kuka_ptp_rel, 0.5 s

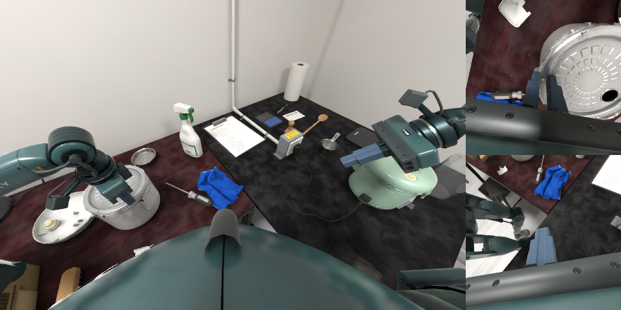R joints 87 97 -83 122 -49 69 -62, 336 -287 296, 11 70 -71, 99 -17 -1, 0. L joints 47 72 -54 131 -103 94 -168, 332 288 164, 1 0 -100, 67 75 1, 12. Torso joints 400. Base. Head -2 47. Camera 109 -3 577, 68 -3 -74, -4 -100 0

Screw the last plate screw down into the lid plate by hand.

R: GRIP(3.1)
L: PTP_REL {A1 -0.19, A2 -0.42, A3 0.41, A4 -0.20, A5 0.14, A6 0.73, A7 53.31}
